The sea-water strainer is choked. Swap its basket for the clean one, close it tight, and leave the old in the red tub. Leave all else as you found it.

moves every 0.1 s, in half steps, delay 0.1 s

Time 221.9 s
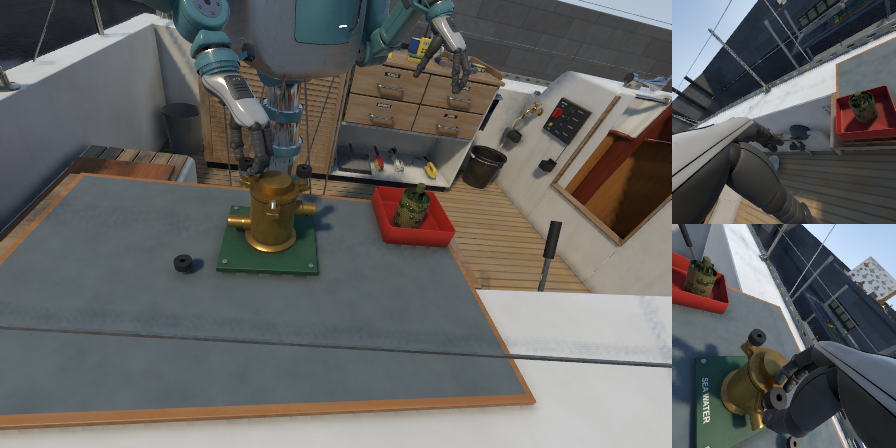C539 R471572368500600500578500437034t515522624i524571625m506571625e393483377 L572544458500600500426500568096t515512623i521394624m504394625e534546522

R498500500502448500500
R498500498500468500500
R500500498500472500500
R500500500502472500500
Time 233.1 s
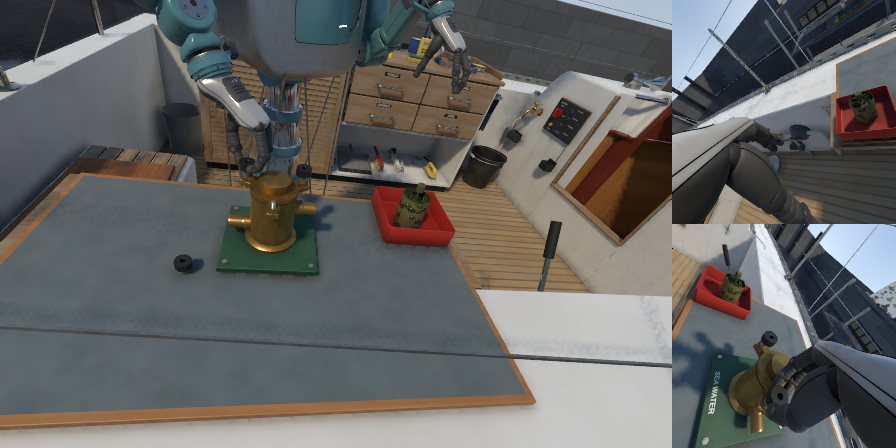C539 R471572368500600500581501441019t515529624i524563626m506563625e394478376 L572544458500600500426500568096t515512623i521394624m504394625e534546522

R500500498498600500500t502517495i498490497m500492497
R500498498498604500500t502517495i498491497m500493497
R500498498500604500500t502516495i498492497m500494497
R500500498500602500500t502514496i498493498m500495498e561632551
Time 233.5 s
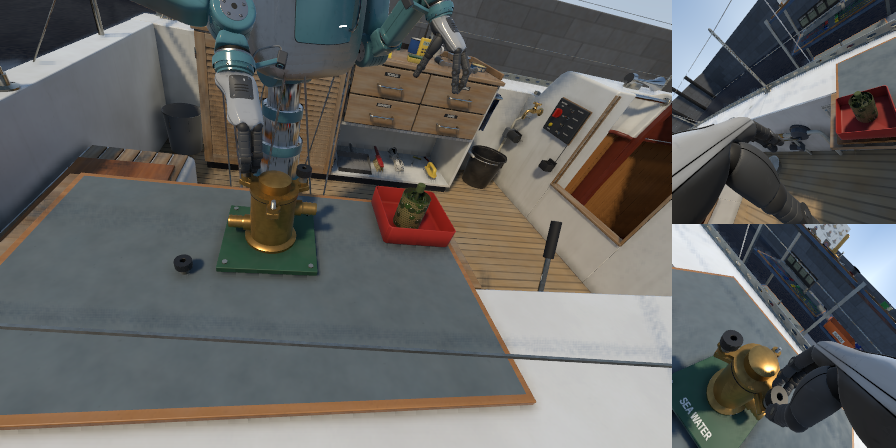C539 R471572368500600500521500402019t515528624i524562625m507563625e394501384 L572544458500600500426500568096t515512623i521394624m504394625e534546522

R500498500498576502500t501506498i499497499m500497499
R500498500498538502500t501500500i501500500m500500501
R500500500500502500500t501499500i500501500m500501500
R498500500500476500500t501499500i500502500m500501499
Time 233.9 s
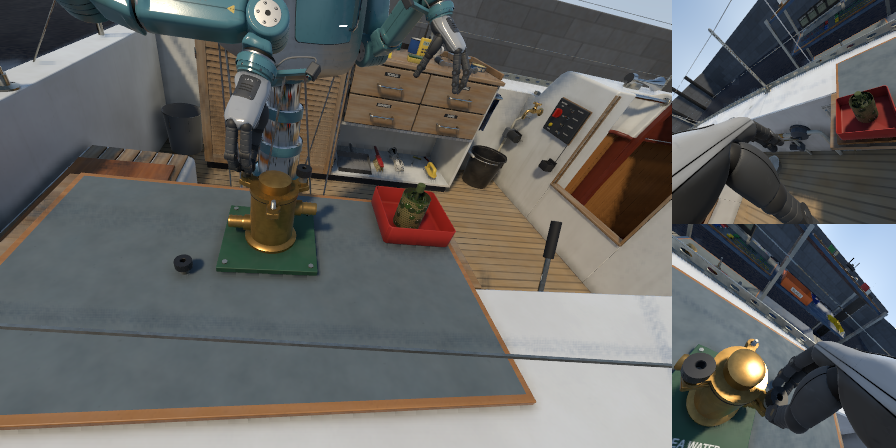C539 R471572368500600500476500403022t514527624i524563626m507564626e404521392 L572544458500600500426500568096t515512623i521394624m504394625e534546522

R500502500500444502500t501498500i500502500m500502499
R500502498500412502500t500496500i500504500m500504500
R500500498500392500500t500494500i500506500m500506500e450350442
R500500500500386500500
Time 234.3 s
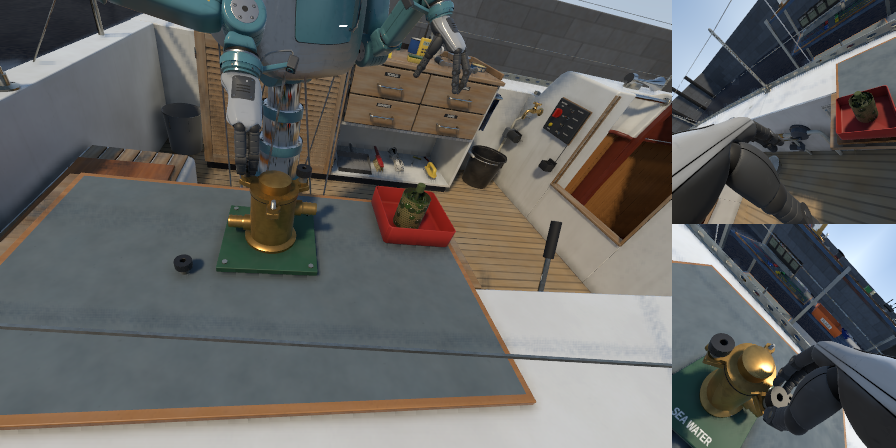C539 R471573368499600500524500403029t515524624i524567626m507568625e396508387 L572544458500600500426500568096t515512623i521394624m504394625e534546522

R498500502502388500500t500499500
R498500502502388500500t500501500
R498500502502412500500i500502500
R498500500502446500500
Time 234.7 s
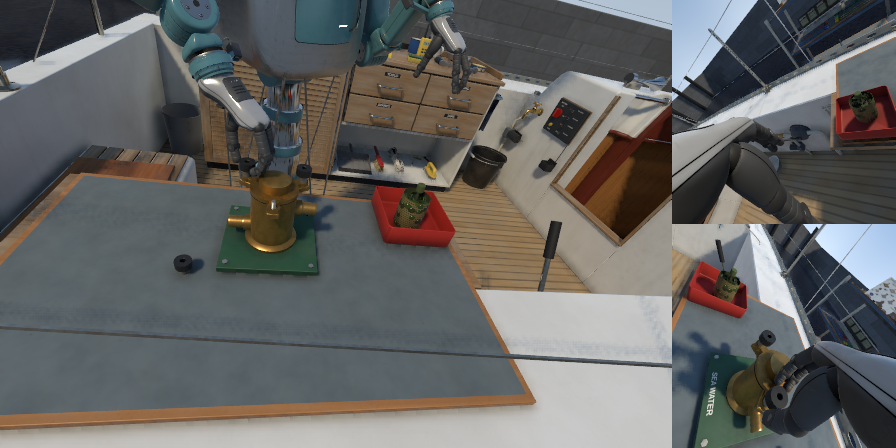C539 R471573368500600499587500451035t515521624i524571626m507571625e394479377 L572545458500600500426500568096t515512623i521394624m504394625e534546522

R500500498502468500500
R500500498500474500500
R500500500500474500500
R500500500500472502500
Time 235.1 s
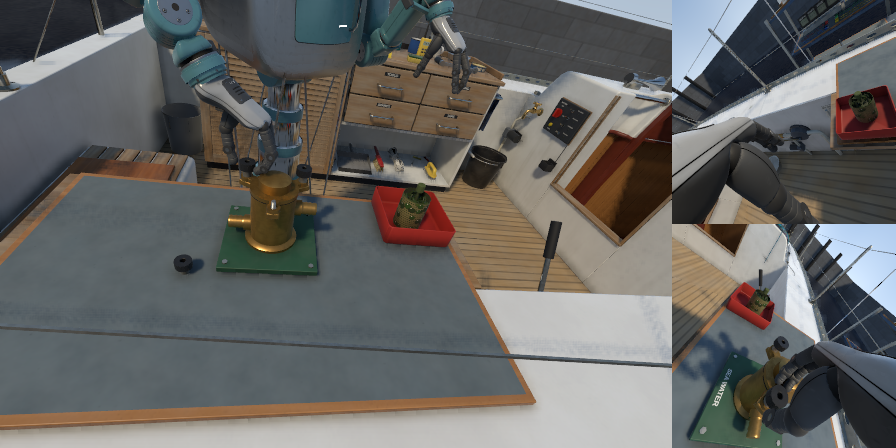C539 R471573368500600500597500475035t515522624i524572625m507571625e395475375 L572544458500600500426500568096t515512623i521394624m504394625e534546522

R500500500500472500500
R500502500500474500500
R500502498500474500500
R500500498500470500500
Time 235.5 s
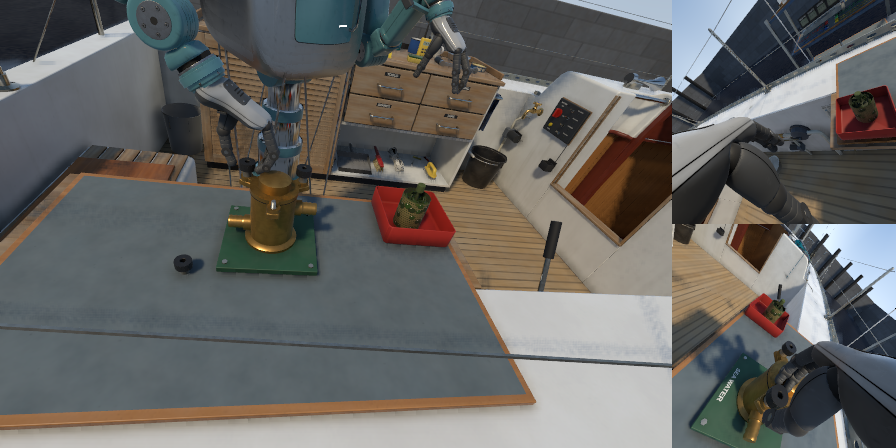C539 R471573368500600500600500494034t515522624i524572625m507570625e395476375 L572544458500600500426500568096t515512623i521394624m504394625e534546522

R500498500500468500500m500501501e487530512
R500498502500466500500
R500500504500466500500m499503501
R502500502500466500500m500501500
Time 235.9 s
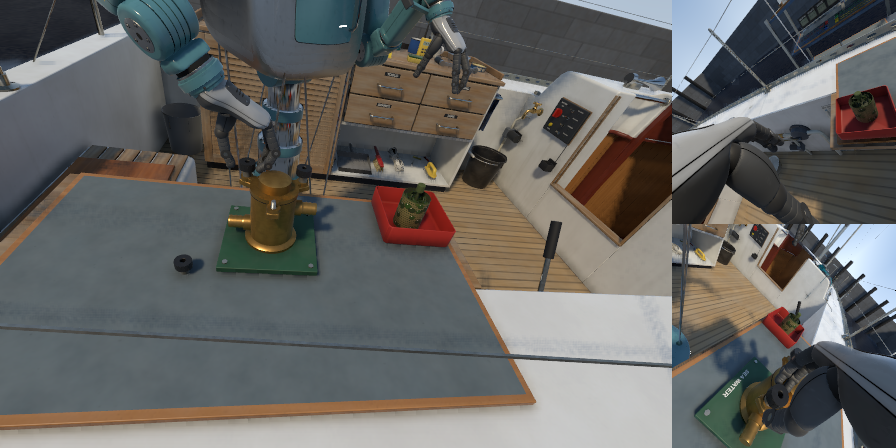C539 R471572368500600500598500517034t515522624i524572625m507571626e392482378 L572544458500600500426500568096t515512623i521394624m504394625e534546522

R500500500500468500500
R498502500500450500500
R500502500500420500500
R502500500500396500500
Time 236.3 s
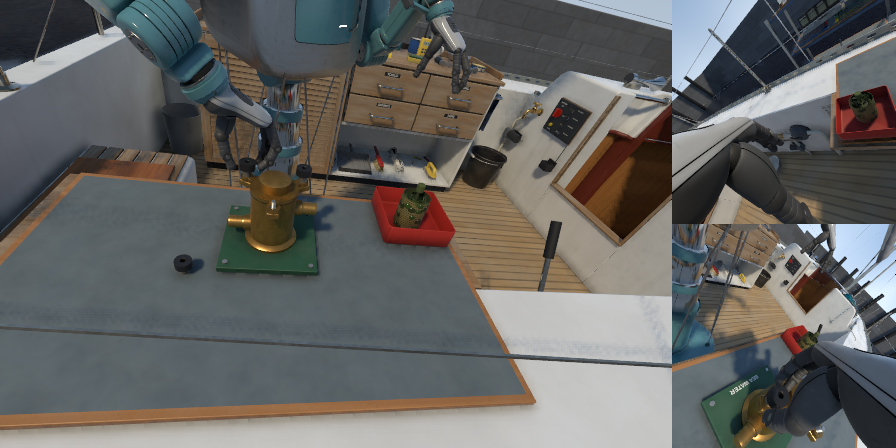C539 R471573368500600500587500549035t515522624i524572625m507572625e392492381 L572544458500600500426500568096t515512623i521394624m504394625e534546522

R500498500500388502500
R500498500500408502500t500505500i500495500m500495500
R500500498500444502500
R498500498500476502500t500505500i500495500m500495500
